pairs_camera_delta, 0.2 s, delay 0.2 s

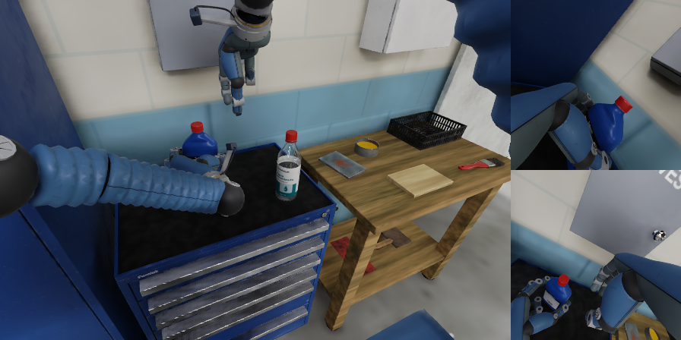R -60 -198 746, -1 81 59, -23 -57 79, 52, tips 26 36 198, 42 114 200, 12 114 200, -18 64 106. L -187 -48 889, 8 -30 95, 100 5 -6, 108, tips 26 -7 198, 41 -141 200, 9 -141 200, -19 -69 90. Camera 1563, 0 -81 -58

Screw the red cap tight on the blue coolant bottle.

R: position x=+107 y=+10 z=-11 rotation rx=-0.6 ry=+5.6 rz=+3.3 thumb thumb_x=+0 thumb_y=+0 thumb_z=+0 index index_x=+0 index_y=+0 index_z=+0 middle middle_x=+0 middle_y=+0 middle_z=+0 ring ring_x=+0 ring_y=+0 ring_z=+0 | L: position x=-23 y=-46 z=+58 rotation rx=+0.1 ry=+0.1 rz=+0.0 grip=-15 thumb thumb_x=+3 thumb_y=-22 thumb_z=+0 index index_x=+0 index_y=+8 index_z=+0 middle middle_x=+0 middle_y=+11 middle_z=-1 ring ring_x=+0 ring_y=+0 ring_z=+0
